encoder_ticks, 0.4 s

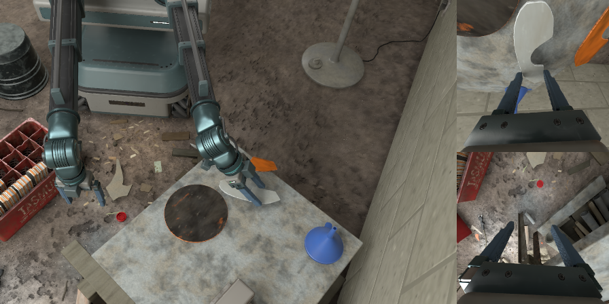R joints -14 177 207 0 -90 14, 813 15 331, 0 0 -100, 0 100 0, 80. L joints 15 145 181 -32 -77 70, 774 489 372, 9 56 -82, -99 16 0, 46. Torso joints 81. Camera 1325 374 1386, -56 2 -83, -5 100 6
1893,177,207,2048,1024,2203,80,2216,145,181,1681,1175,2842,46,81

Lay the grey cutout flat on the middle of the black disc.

1893,177,207,2048,1024,2203,80,2143,143,177,1694,1204,2795,36,81
